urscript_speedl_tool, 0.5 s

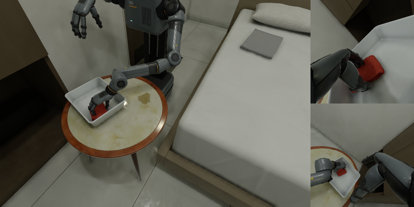R -286 333 717, 0 100 0, -49 0 -87, 96, tips 17 -13 122, 29 106 124, 6 107 125, -18 107 121. L -300 707 548, -18 98 -10, 85 20 48, 57, tips 17 -8 123, 27 -81 125, 6 -82 125, -16 -81 121. Camera 1285, 3 77 64, 100 -3 0

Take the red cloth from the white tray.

speedl(in_tool([0.000, 0.000, 0.000, 0.00, 0.00, 0.00]), a=5) # right
rq_move(0) # right
set_thumb([0.000, 0.000, 0.000]) # right
set_index([0.000, 0.000, 0.000]) # right
set_middle([0.000, 0.000, 0.000]) # right
set_ring([0.000, 0.000, 0.000]) # right
speedl(in_tool([0.000, 0.002, 0.006, 0.00, 0.00, 0.00]), a=5) # left
rq_move(150) # left
set_thumb([0.000, -0.012, 0.000]) # left
set_index([-0.001, 0.015, 0.000]) # left
set_middle([0.000, 0.015, 0.000]) # left
set_ring([0.001, 0.015, 0.000]) # left
